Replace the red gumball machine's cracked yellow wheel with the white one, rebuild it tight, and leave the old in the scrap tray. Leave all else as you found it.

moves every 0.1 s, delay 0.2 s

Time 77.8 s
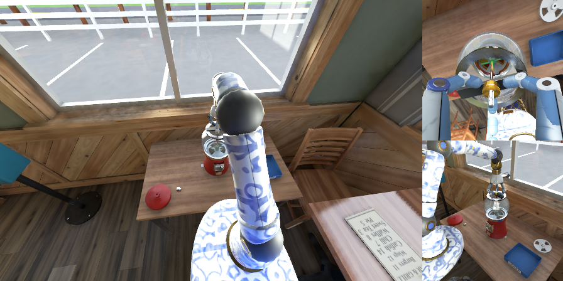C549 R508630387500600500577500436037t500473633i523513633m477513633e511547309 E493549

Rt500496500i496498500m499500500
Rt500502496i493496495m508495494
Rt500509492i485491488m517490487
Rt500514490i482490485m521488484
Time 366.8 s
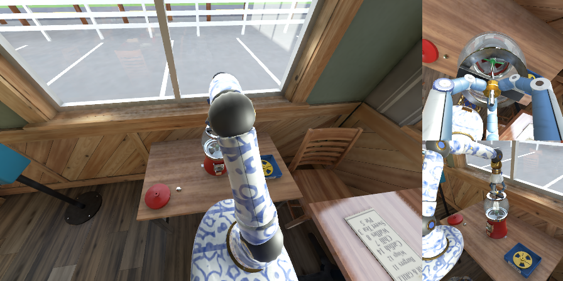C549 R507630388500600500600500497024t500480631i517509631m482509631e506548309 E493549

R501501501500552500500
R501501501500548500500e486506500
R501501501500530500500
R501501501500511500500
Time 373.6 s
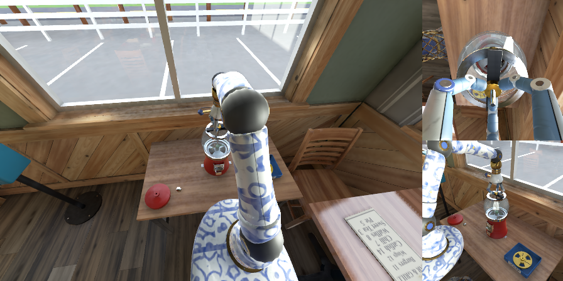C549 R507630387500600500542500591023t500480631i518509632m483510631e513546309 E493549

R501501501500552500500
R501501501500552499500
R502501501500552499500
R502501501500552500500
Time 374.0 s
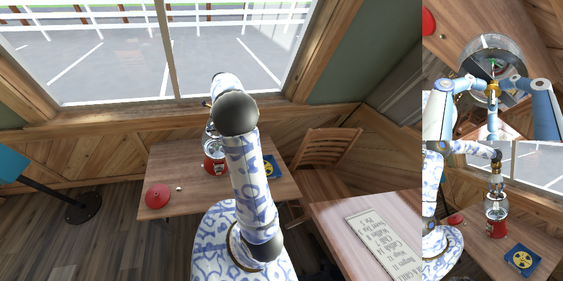C549 R507630388500600500594500535023t500480631i517510632m483510631e508547309 E493549

R502501500500552500500
R501501500500552500500
R501501500500552499500
R501501500499549499500
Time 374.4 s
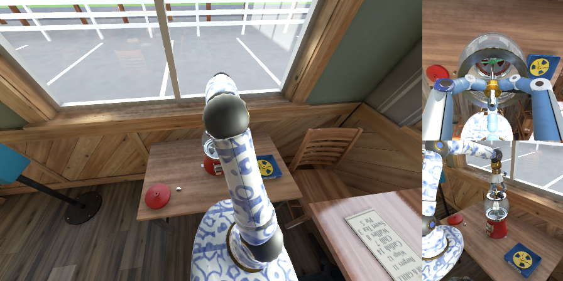C549 R507630388500600500591500458023t500480631i517510632m482510631e504549308 E493549

R501501500499530500500
R501501500500511500500
hold
hold
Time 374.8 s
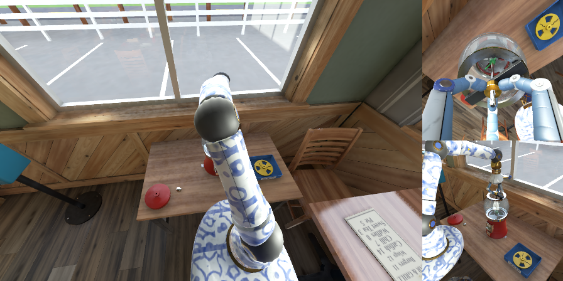C549 R507630388500600500547500412023t500481631i517510632m482510631e500551308 E493549

R501500500499498500500t500508496i488494492m512494493
R501499500499497500500t500503499i496498498m504498498
R501499500499494500500t500499500i501500500m500501500
R501499500500489500500t500498500m499501500
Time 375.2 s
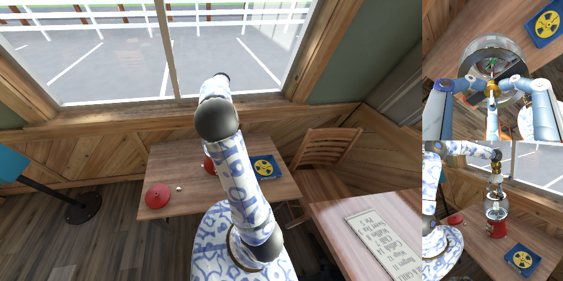C549 R507630388500600500546500411023t500481631i517510632m482510631e499551308 E493549

R500499500500477500500t500498500i502501500m499501500
R500500500500465500500t500497500i502501500m499501500
R501500500500455500500t500496500i504502500m498502499
R500500499500449500500m498502499
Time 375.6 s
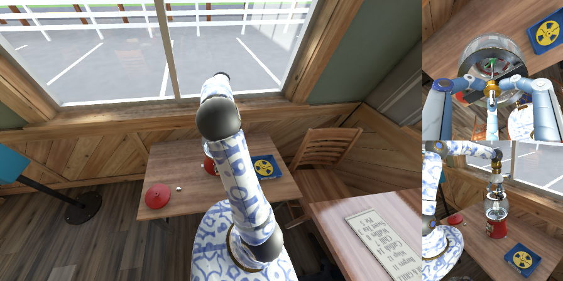C549 R507630388500600500563500422027t500478632i518510632m480511632e501550309 E493549

R500499500500447501500
R500500500500447501500m499501500
R500500500500447500500t500499501i501501501m499501501
R500500500500447500500
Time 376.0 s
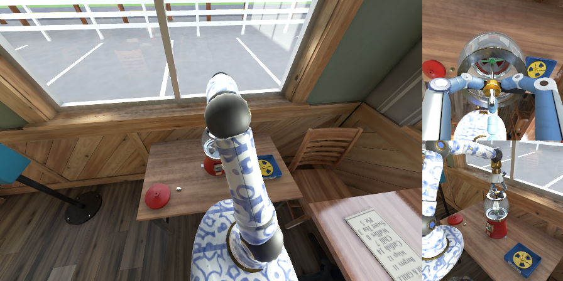C549 R507630388500600500599500485034t500475632i521512632m478512631e506548309 E493549

R500500500500446501500e507498501
R500500500500446501500
R500499500500446500500
R501499500500446500500i501500500
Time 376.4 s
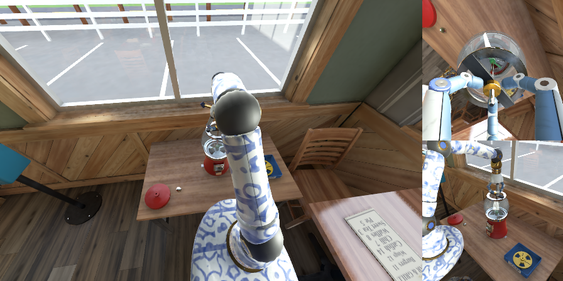C549 R507630388500600500579500561036t500474632i522513633m477513632e510547309 E493549

R501500500500446501500
R500500500500446501500
R500500500500446500500
R500500500500446500500
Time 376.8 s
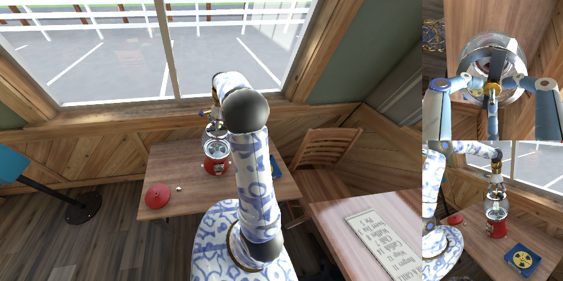C549 R507630388500600500520500598036t500474633i523513633m477513632e514546310 E493549

R500500500500446500500
R500500500500446500500
R500500499500446500500
R500499499500446501500
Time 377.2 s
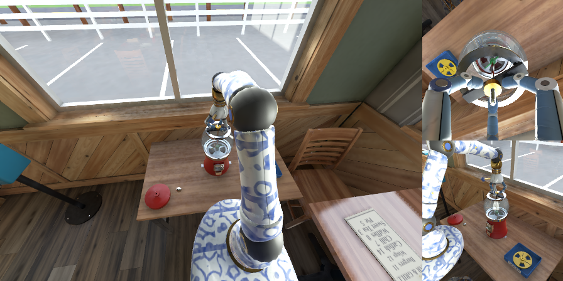C549 R507630388500600500442501581037t500474633i523513633m477513632e518546310 E493549

R500499500500447501500
R500500500500446500500
R500500500500447500500
R500500500500446501500
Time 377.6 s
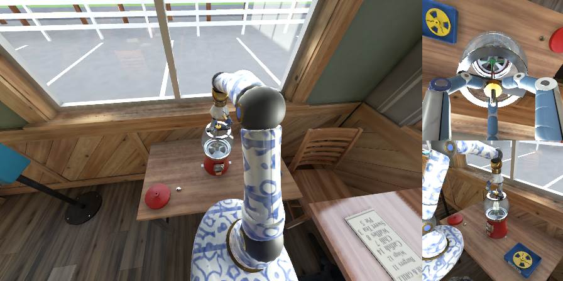C549 R507630388500600500400500503037t500474633i523513633m477513632e522546311 E493549

R500500500500446501500e505500501
R500500500501446500500
R500500500501446500500
R501500500500451500500
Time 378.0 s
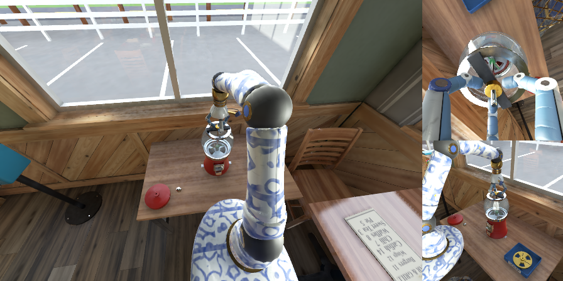C549 R507630388500600499429499429037t500474633i523513633m477513632e525546312 E493549

R500500500500469500500
hold
R500499499500498500500
hold
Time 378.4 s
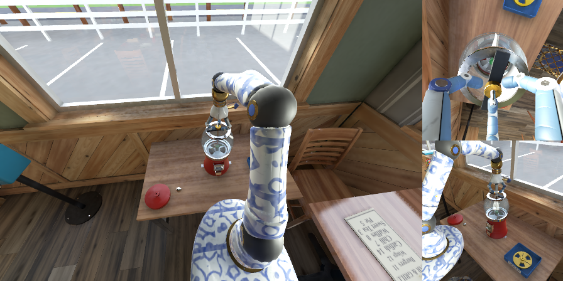C549 R507631388501600500489500401037t500474633i523513633m477513632e528546312 E493549

hold
R500500500500501501500t500503500i497499500m502499500
R500500500501502501500t500509500i492496500m507496500
R500500500501503500500m508495500
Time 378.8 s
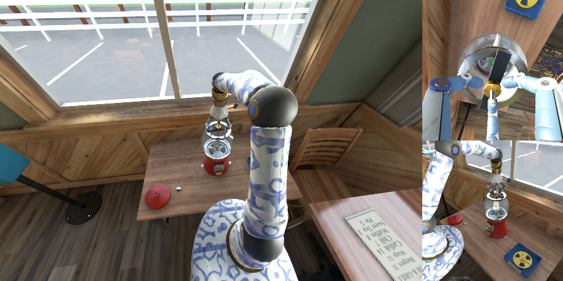C549 R507630388501600500491500400037t500474633i523513633m477513632e528546312 E493549

R500499500500505500500t500504498i493496496m506496497
R500500500499510500500t500509493i487493490m513492490
R500500500500518500500t500514488i481489482m520488482
R500499500500531500500t500511493i485492488m515490488
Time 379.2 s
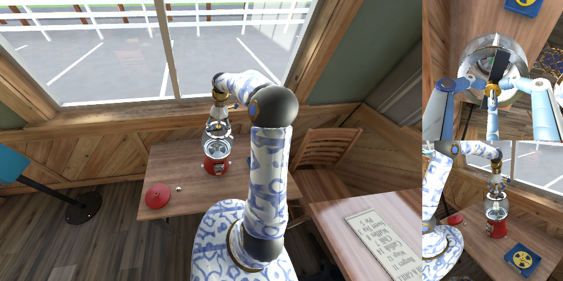C549 R507630388500600500486500401025t500480633i517510633m482511633e528546312 E493549

R500499500500543500500
R500499500500548500500t500511493i484492488m516490488
R500499501500548500500t500513491i482490485m518488485
R500499501499548500500t500515490i479489483m520487483
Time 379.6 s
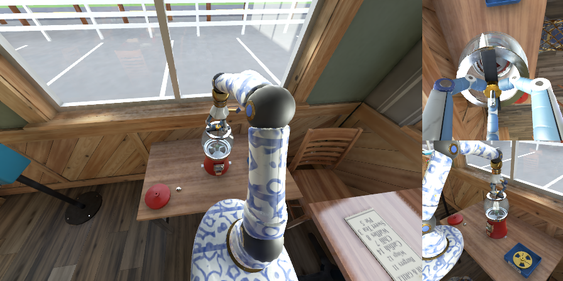C549 R507631387500600500444500417023t500480631i517509632m483511632e526546312 E493549

R500499501499549500500t500516489i478488481m521486481
R500499501500549500500
R500499501500549500500
R501499501500549500500
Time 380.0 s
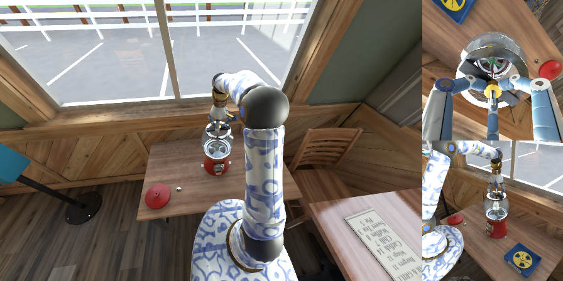C549 R507631387500600500403500476023t500481631i517509632m483511631e523546311 E493549

R501499501500547500500
R501500501500542500500
R501500501500536500500
R501500502500533500500
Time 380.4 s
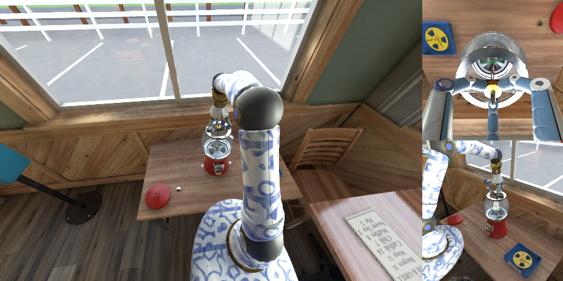C549 R507631387500600500412500547023t500480631i518509632m483511631e520546310 E493549

R501500502500532500500
R501500501500532500500
R501500501500533500500
R502500501500533501500
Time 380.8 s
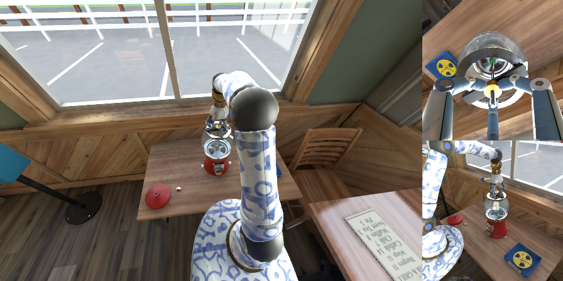C549 R507631387500600500447500585023t500480631i518509632m483511631e518546310 E493549

R502500501500532500500
R502500501500532500500i477490481m520485481
R502500501500532500500e491502499
R502500501500532500500
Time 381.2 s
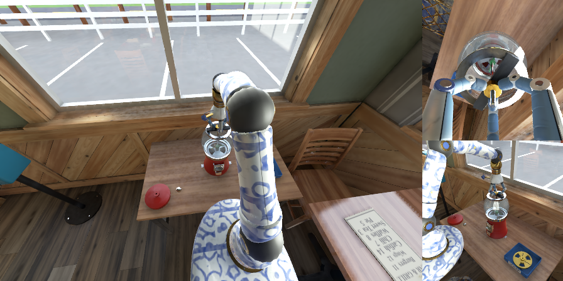C549 R507631387499600500487500599023t500480631i518509632m483511631e516546310 E493549

R502500501500532500500
R502500501499533500500
R502500501499533499500
R502500501500532499500
